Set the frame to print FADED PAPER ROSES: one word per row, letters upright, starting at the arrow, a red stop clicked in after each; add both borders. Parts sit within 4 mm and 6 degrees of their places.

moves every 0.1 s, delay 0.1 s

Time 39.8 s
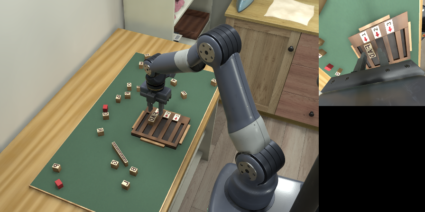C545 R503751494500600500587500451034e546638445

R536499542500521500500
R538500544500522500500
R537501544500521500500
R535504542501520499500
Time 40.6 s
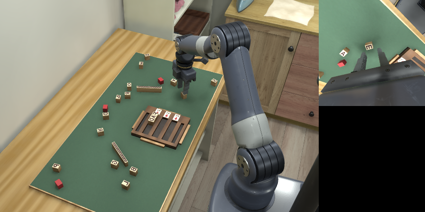C545 R531754529500600499546499411034e557646464

R503505503
hold
hold
R500500499
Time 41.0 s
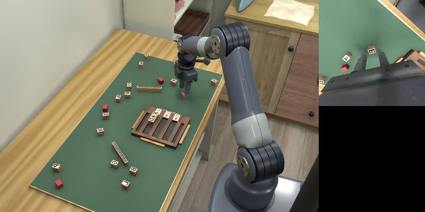C545 R532756530500600500544500410034e558648466

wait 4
R499499499
hold
R500500499
hold
hold
R499504498500499500500
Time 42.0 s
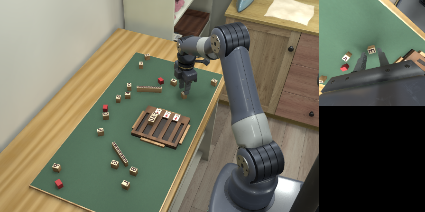C545 R532756530500600500544500410034e557648466

R498510498
R498514498500499500500
R500513499
R500508499
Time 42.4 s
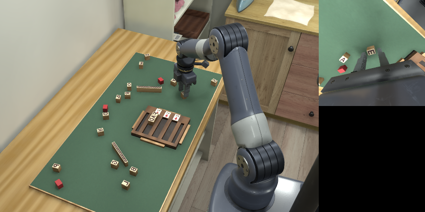C545 R531760530500600500545500411034e556650467

hold
R500499500
R501499500500500500475
hold
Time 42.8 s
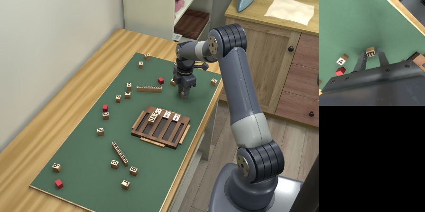C545 R531762530500600500545500411034e556651468

hold
hold
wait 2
R500494499
R500489499
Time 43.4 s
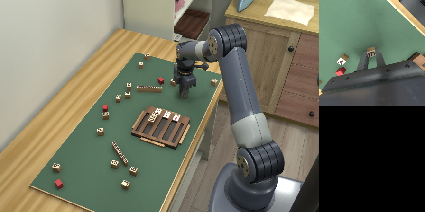C545 R531762530500600500545500411022e556651468

R499482498500499500500
R497478496500498500500
R491476488500495500500
R485479478500492500500
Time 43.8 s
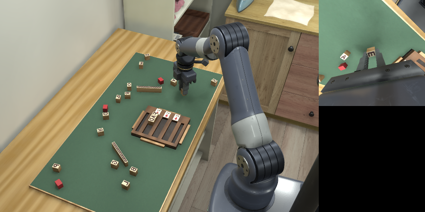C545 R530755529500600500547500412022e557647465

R477484468500487500500
R470490460500483500500
R466495456500481500500
R466498455500481500500
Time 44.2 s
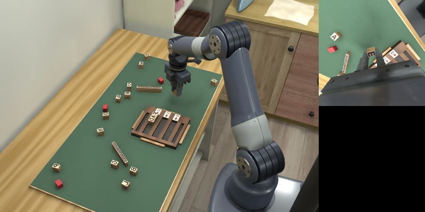C545 R521748516500600500562500422022e554641455

R466500455499481500500
R466500455499481500500
R468502456499482500500
R471504460500484501500
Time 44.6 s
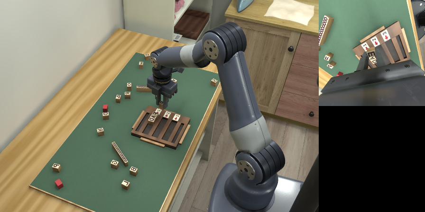C545 R506748496501600500582500443022e548637445

R477507470500487501500
R485509480499491500500
R492510490499496500500
R498509496
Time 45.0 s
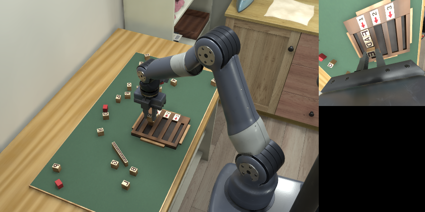C545 R496751483500600500592500460022e543637440

R500507499
R500505500
R501503500
hold
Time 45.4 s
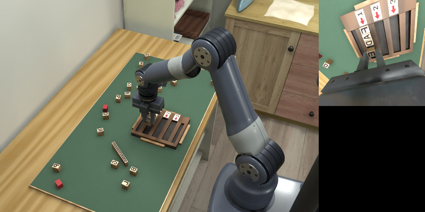C545 R495755482500600500592500461022e541638441

R501499500500499500500
hold
hold
hold
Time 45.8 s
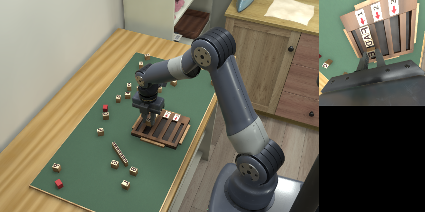C545 R495755482500600500592500462022e541638441

hold
hold
R501500500
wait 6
R501502501
R502506503
R502507503
R501507501
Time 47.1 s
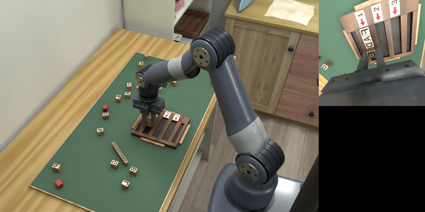C545 R496757483500600500592499462022e541639442

R501508501
R501508501
R501505500
hold
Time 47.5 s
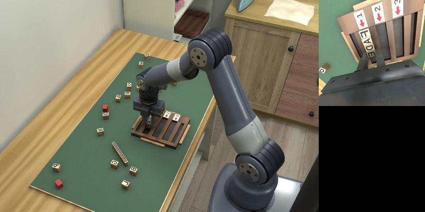C545 R496760483500600500592499462022e540640444

hold
R501501500
R501502500500500500510
R501502500500500500507
hold
